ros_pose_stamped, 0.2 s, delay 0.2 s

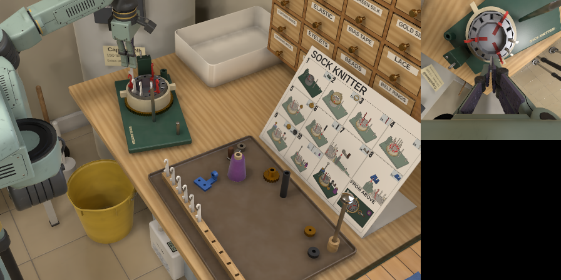R 590 402 160, 0 2 -100, -69 -72 -1, 3. Base. Camera 195 -811 1016, 35 64 -68, 88 -47 2
pose: {position: {x: 0.5898, y: 0.4017, z: 0.1604}, orientation: {x: -0.929, y: 0.371, z: 0.002, w: 0.008}}
gripper: {position: 0.0031}
base: {forward: 0.0000, left: 0.0000, turn_left: 0.000}

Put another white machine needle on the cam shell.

pose: {position: {x: 0.5899, y: 0.4021, z: 0.1319}, orientation: {x: -0.929, y: 0.371, z: -0.002, w: 0.006}}
gripper: {position: 0.0000}
